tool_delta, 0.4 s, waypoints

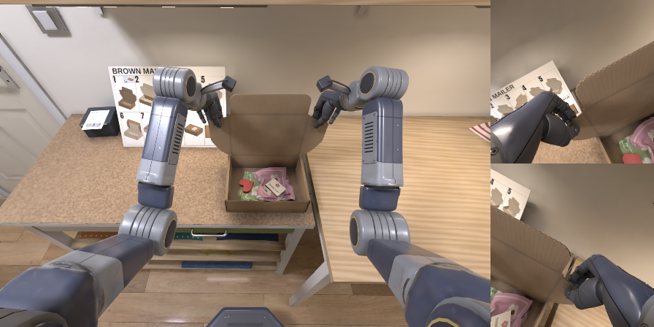R 215 455 522, -22 97 0, 0 0 100, 0, tips 16 39 124, 20 52 125, 4 52 126, -12 51 122, -28 50 110. L -80 455 524, 22 98 0, 0 0 -100, 0, tips 15 -39 123, 21 -52 125, 4 -52 125, -12 -50 122, -28 -51 109. Base. Head 0 51. Camera 1479, 0 78 63, 100 0 0

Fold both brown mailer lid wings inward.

R500498500498500509500t502518493i500491496m501493497r500498499l500500500 L500502500502500492501t502482493i500508496m500506497r501503498l500500500 B500500500 E500499
